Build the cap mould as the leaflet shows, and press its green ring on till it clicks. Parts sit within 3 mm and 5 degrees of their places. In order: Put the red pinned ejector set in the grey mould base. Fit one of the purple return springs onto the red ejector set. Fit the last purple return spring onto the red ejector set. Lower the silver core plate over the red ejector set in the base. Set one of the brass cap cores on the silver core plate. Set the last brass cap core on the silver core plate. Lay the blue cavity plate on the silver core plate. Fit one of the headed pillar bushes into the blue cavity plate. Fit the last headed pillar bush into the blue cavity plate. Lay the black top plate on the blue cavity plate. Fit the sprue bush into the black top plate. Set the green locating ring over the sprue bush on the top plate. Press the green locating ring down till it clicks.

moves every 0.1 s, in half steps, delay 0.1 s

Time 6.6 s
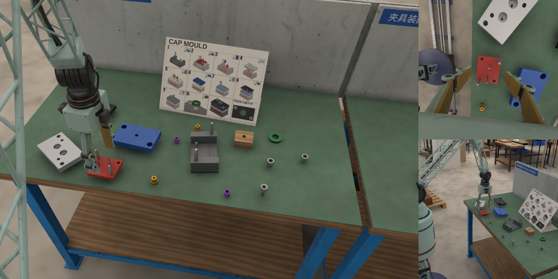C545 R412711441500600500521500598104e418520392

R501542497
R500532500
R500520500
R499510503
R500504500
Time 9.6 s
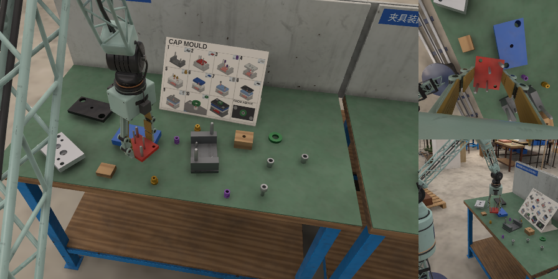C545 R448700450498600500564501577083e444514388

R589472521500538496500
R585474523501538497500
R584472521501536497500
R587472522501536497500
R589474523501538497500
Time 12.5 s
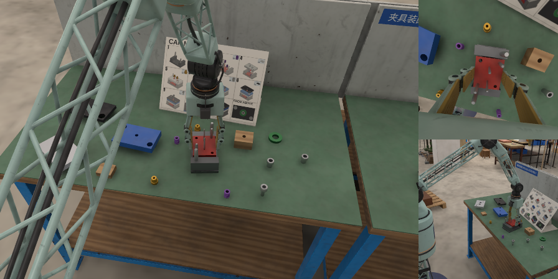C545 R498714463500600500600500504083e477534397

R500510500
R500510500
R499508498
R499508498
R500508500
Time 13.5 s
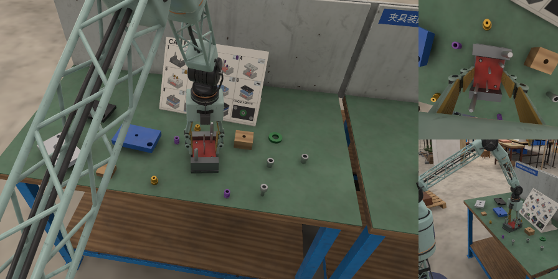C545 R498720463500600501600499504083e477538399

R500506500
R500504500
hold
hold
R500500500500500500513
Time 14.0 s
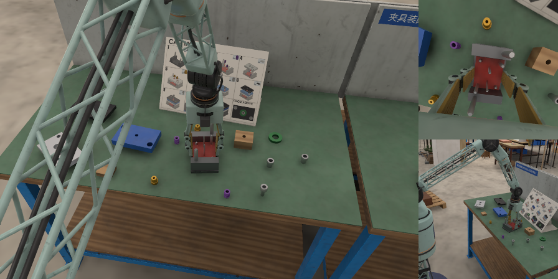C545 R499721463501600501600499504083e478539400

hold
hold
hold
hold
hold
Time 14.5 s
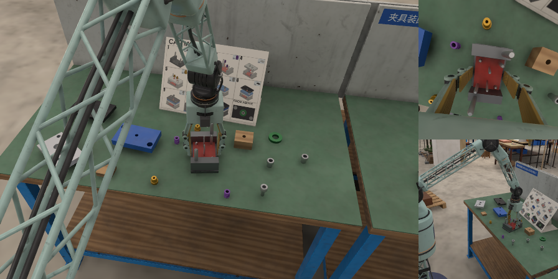C545 R499721463500600501600500504096e478539400

R500486500
R498470501500502500500
R496448502500508500500
R495436503498514501500
R487432506498524501500
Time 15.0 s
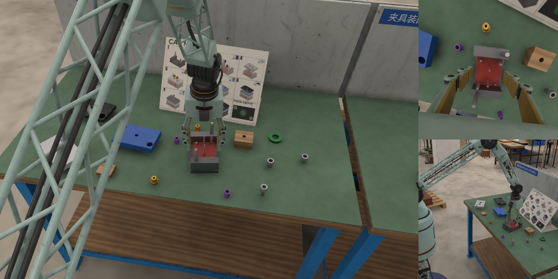C545 R498711463501600501600499498096e476532396

R480438514498532501460
R468452521498534501460
R461468526498534501460
R456486529498534501460
R454500529501534502461
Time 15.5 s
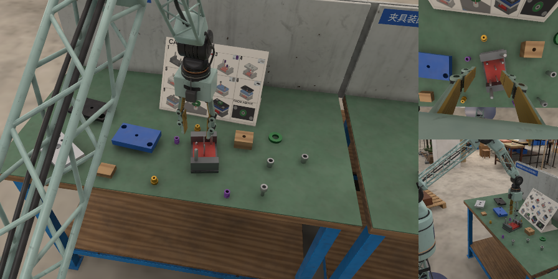C545 R489700469500600500594500466065e468526394

R454510529501534502500
R456516529501534502500
R456524529500532500500
R458526528500532500500
R465530524501528502500
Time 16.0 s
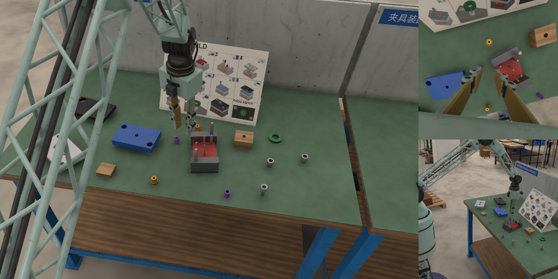C545 R477704477500600499579499438040e461532400

R473534518503522501500
R481534512503518501500
R487532506503514501500
R497522504501508502500
R500510500501504502500
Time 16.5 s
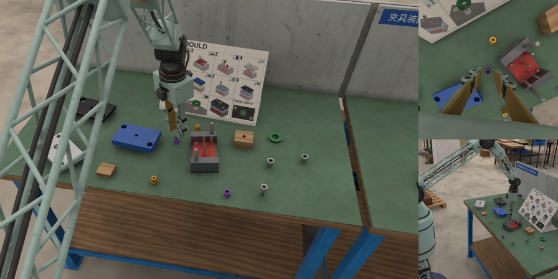C545 R472713480500600499568500426040e459539405

R500506500
hold
hold
hold
R500510500
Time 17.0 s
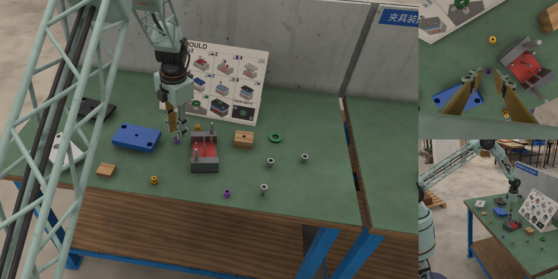C545 R472714480499600500567500426040e459539405

R500520500
R500526500
R500522500
R500514500
R500510500
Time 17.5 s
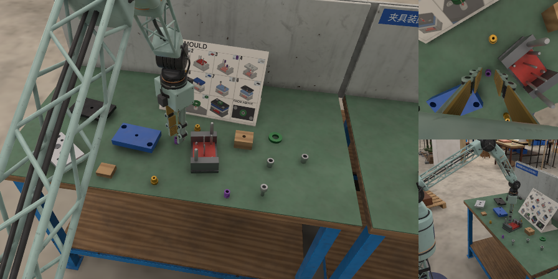C545 R472719480499600500567500426040e459543407

hold
hold
R499500498502500499475
hold
R500500500
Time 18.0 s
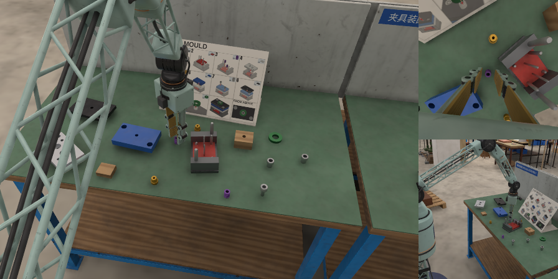C545 R472720480500600501567501426035e459543407

hold
hold
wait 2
R500498500500500500495
hold
R500500500
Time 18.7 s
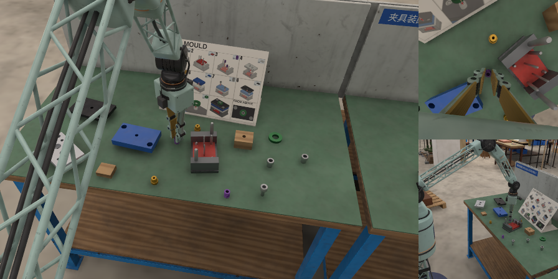C545 R472720480500600501567501426018e459542407

hold
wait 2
R500484500
R503466496
R510446488498492501500
R520436477498482501500
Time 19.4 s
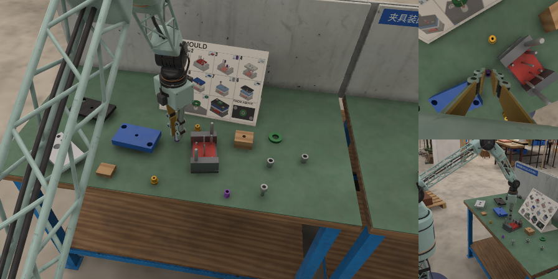C545 R473713479500600501569501427018e459537404

R533434454498474501500
R545440437498468501500
R555452430497466499500
R555466430496466500500
R550476435496472500500
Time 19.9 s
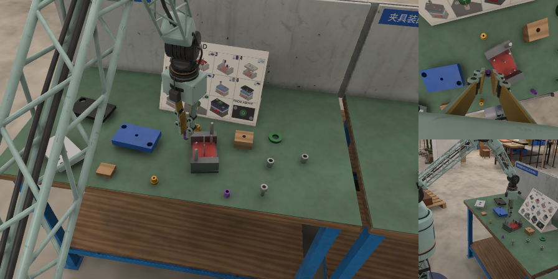C545 R485698463499600502587501451018e467521390

R541488444496480500500
R528504462497488499500
R517520480496494497500
R507524492496496497500
R501516497
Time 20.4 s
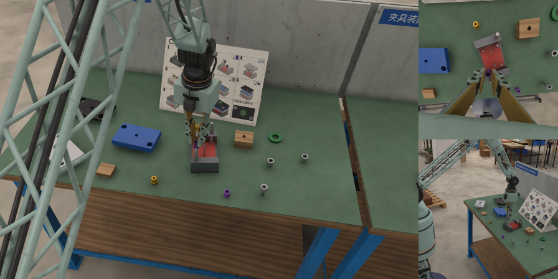C545 R492700454499600500592501461018e472519388

hold
R500502500
hold
hold
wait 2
R500502500
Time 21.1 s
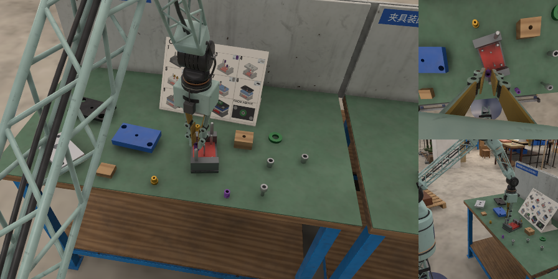C545 R492701454500600500592500461018e472520388

R500506500502500499500
R500508500
R500510500
R500510500
R500512500
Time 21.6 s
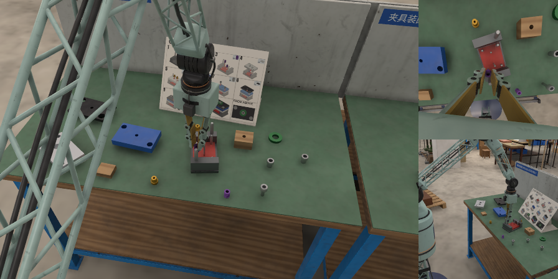C545 R492703454500600501592500461018e472521389

R500512500
R500512500
R500512500
R500510500
R500510500
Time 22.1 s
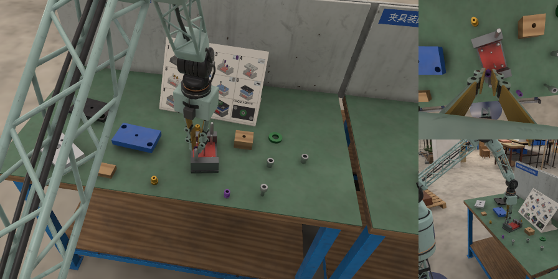C545 R492706453500600501592500461018e472523391

R500510500
R500512500
R500512500
R500510500
R500510500
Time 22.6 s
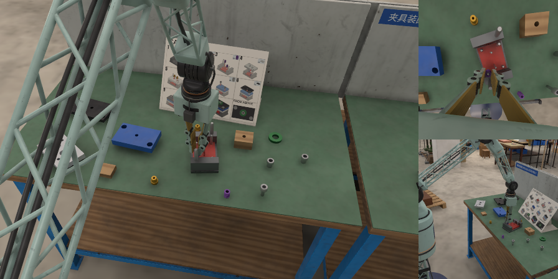C545 R492709453500600501592500461018e473525392

R500512500
R500510500
R500506500
R500504500
hold
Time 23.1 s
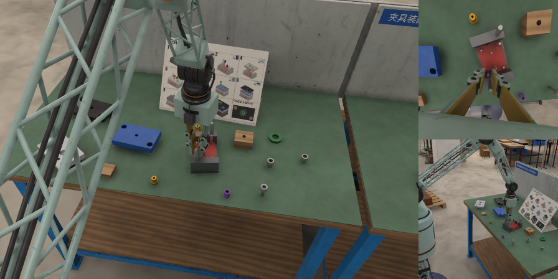C545 R492712454500600501592500461018e473527393

hold
hold
R500500500500500500510
hold
hold
hold
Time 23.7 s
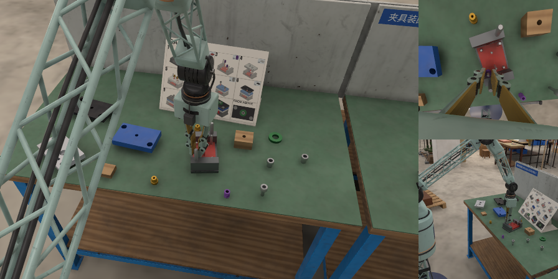C545 R492712453500600501592500461029e473527393

hold
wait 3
R500484500
R500466500
R500444500
R501430497
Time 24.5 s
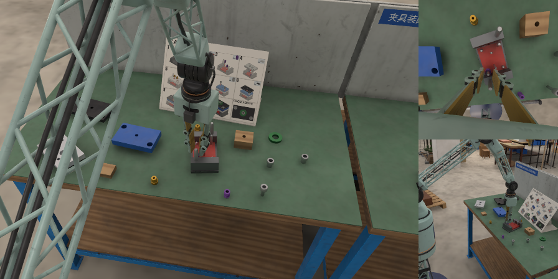C545 R492707453500600501592500461029e472522390

R512424483
R527432464500500500511
R543472443499500503500
R552512425
R558538420
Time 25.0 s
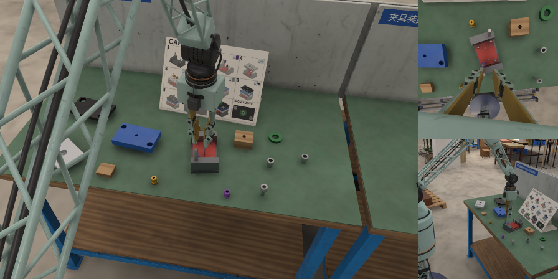C545 R499692444500600502592501461039e477511378

R556542420
R554544424
R550544430
R542542441
R532540453496500497500
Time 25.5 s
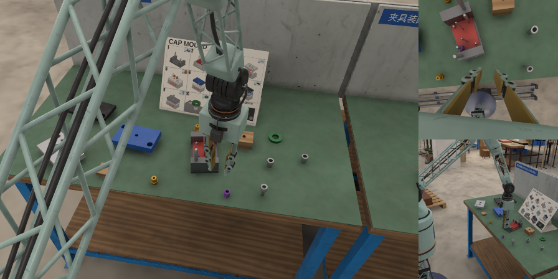C545 R514704423499600502592502461040e491515375

R522540469
R513534480
R506522490
R503514496
hold
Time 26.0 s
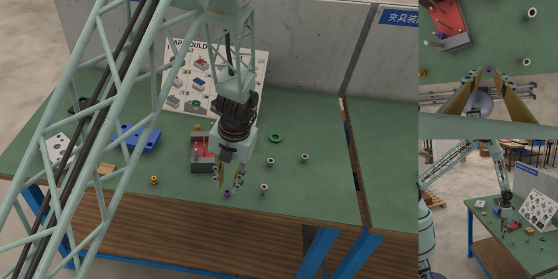C545 R518713417500600501592501461040e496520377

R500502500
hold
hold
hold
R501510502
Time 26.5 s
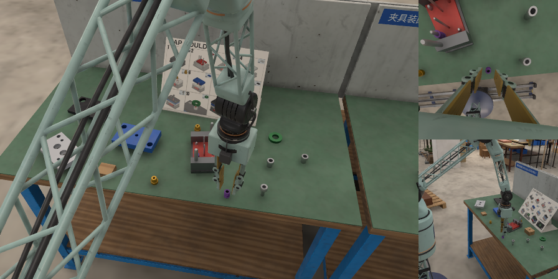C545 R518713417500600500592500461040e496520377

R501520502
R501526502
R499524498
R499518498
R500510500
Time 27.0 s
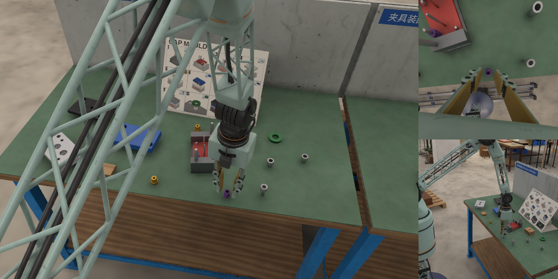C545 R518719417500600500592500461040e498524380

hold
hold
R500500500500500500476
hold
hold
hold
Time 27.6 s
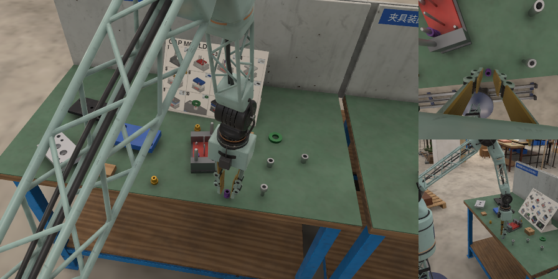C545 R518720417500600500592500461020e498525381

hold
hold
R500500500500500500495
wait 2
R500486500
R499468503
R496448515
R492438533
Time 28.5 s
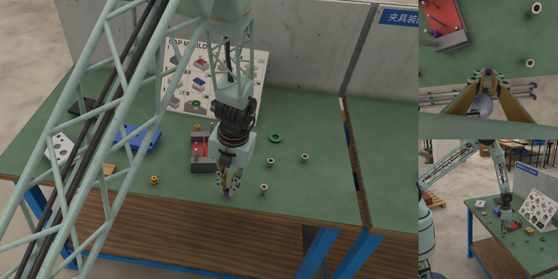C545 R518715418500600501592500461019e495520378

R486440561
R478450582498500501500
R477466597
R477474601
R476478604
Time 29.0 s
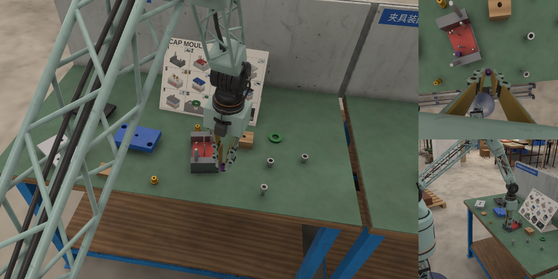C545 R514701437500600498592499461019e485518381

R475480602
R476482599
R478484596
R479492584
R483500569
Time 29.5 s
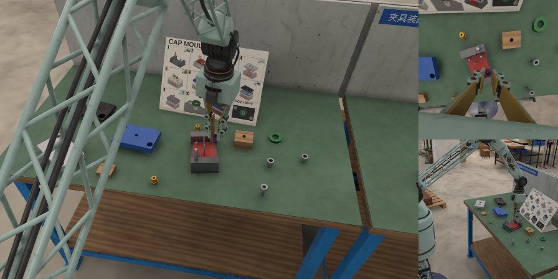C545 R507696464500600498592499461019e479526391

R490516543
R496528520
R499526507
R500514500502500499500
R501506497
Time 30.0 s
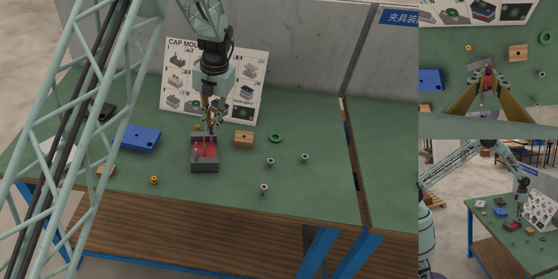C545 R505700473500600500592500461019e478531395

hold
R500500500
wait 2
R500502500
R500504500502500499500
R499506498
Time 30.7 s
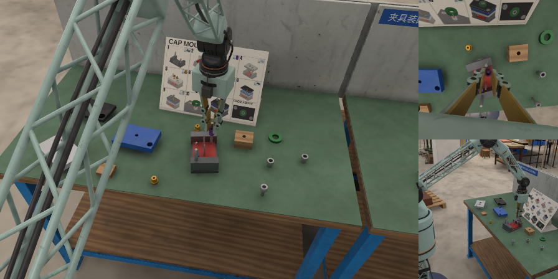C545 R505701473500600500592500461019e478532395

R499508498
R499510498
R500512500
R500510500
R500510500
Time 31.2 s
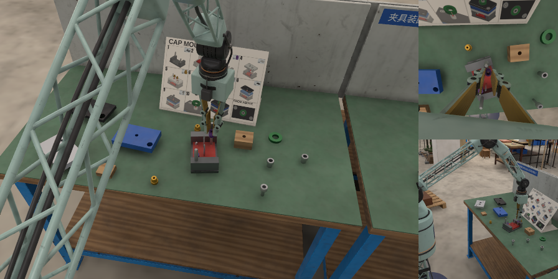C545 R505703472501600500592499461019e478533396

R500512500
R500512500
R500512500
R500510500
R500510500
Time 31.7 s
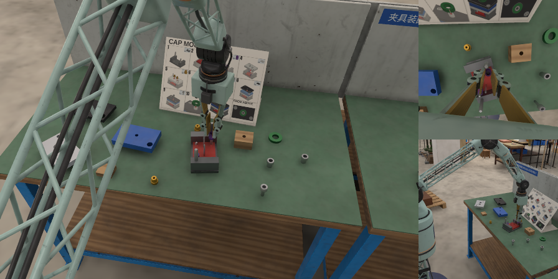C545 R505707472501600500592499461019e478535397

R500512500
R500512500
R500512500
R499510498
R500510500
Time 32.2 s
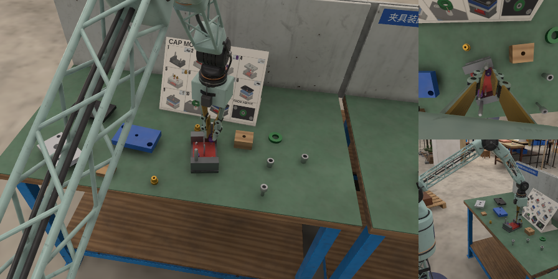C545 R505710472501600500592499461019e479537398

R500510500
R500508500
R500504500
R500502500
hold
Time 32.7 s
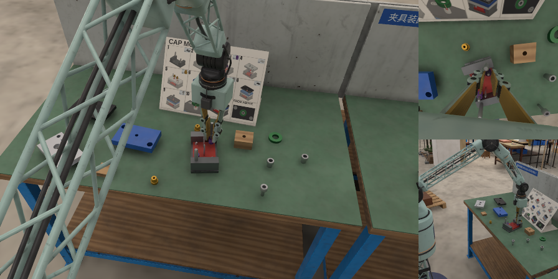C545 R505712472501600500592499461019e479538399

hold
hold
R500500500500500500510
hold
hold
hold
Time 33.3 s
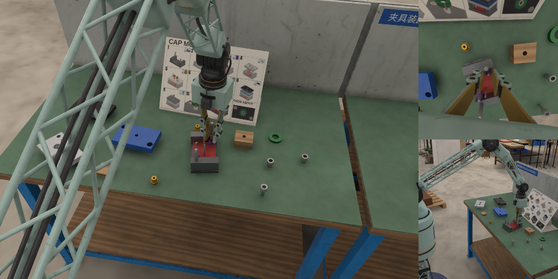C545 R505712472501600500592499461029e479538399

hold
hold
R500484500
R500466500
R500442500
R495430498
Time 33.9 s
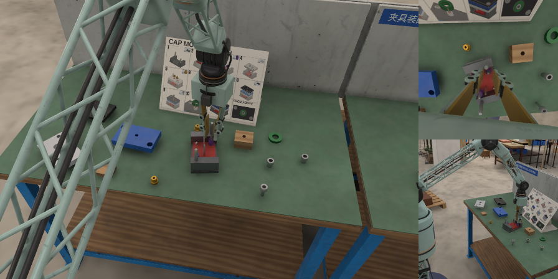C545 R505705473501600501592499461029e478533396

R467436496500494500500
R435454495500488500540
R409480492498484501540
R396500489498480501540
R393510491498476501540
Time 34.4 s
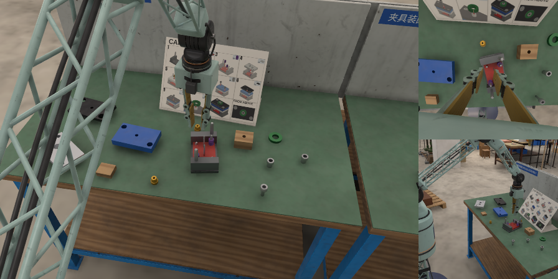C545 R486695470501600502596499472048e466523392

R393512491498474501540
R394514490498472501540
R394512488497472504540
R394512490499472503529
R395512492499470503500
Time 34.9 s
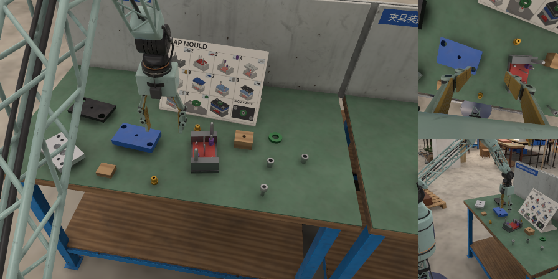C545 R457698468502600501600498499119e448521394

R393512491499470503500
R394512490499470503500
R394512488499468503500
R394512490499468503500
R394512490499470503500
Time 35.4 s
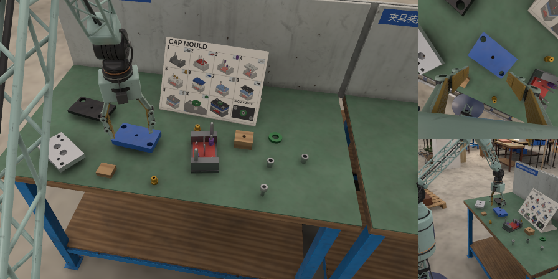C545 R428702465502600501596498529120e429521395

R394512490499470503500
R392512489500470504500
R394512490500470504500
R394512490499472503500
R394512490499474503500
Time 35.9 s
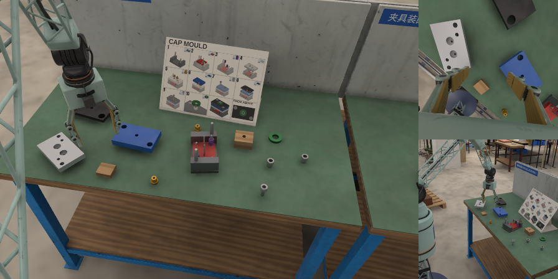C545 R398705462501600501584499555120e410524395

R395512492499476503500
R402510491499478503500
R413512492499482503500
R429516493500486504500
R446516495500490504500
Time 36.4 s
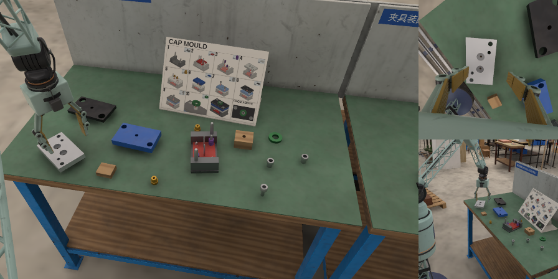C545 R373709459501600500572499570120e393528394

R462516496500494504500
R479514497501496502500
R493510499501498502500
R497506499
hold
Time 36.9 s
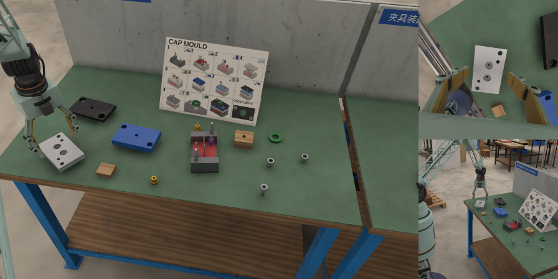C545 R367712459500600500569500572120e390531394

hold
hold
R500512500
R498526501
R499534503
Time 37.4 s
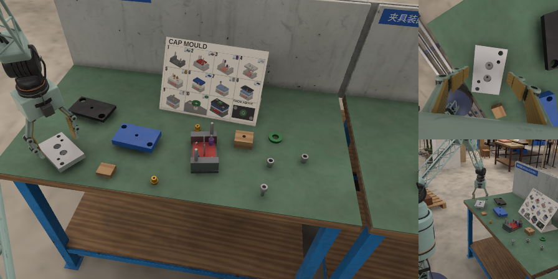C545 R367715459500600500569500572120e389533396

R500530500
R500520500
R500512500
hold
hold
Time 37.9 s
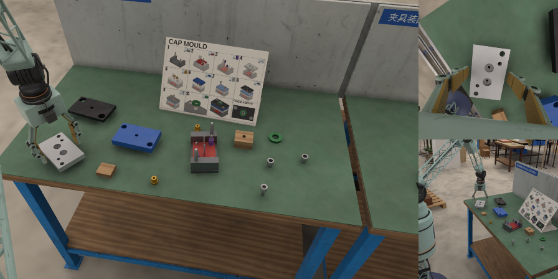C545 R367720459500600500569500572120e389536398

hold
R500500500500500500460
R500500500500500500460
R500500500500500500460
hold
R500500500500500500460
R500500500500500500490
